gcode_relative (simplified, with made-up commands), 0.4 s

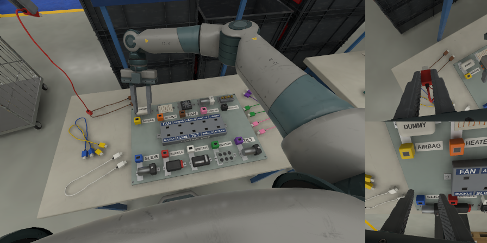R 532 84 135, -51 13 -85, -25 -97 0, 46. L 687 320 469, 31 -13 -94, -37 -93 0, 19. Base. Head -11 57. Camera 125 -11 643, 53 -10 -84, -19 -98 0

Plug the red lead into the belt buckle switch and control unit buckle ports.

T2 G91 G1 X4.7 Y-15.9 Z1.7 A0.0 B0.0 C0.0 S0.0
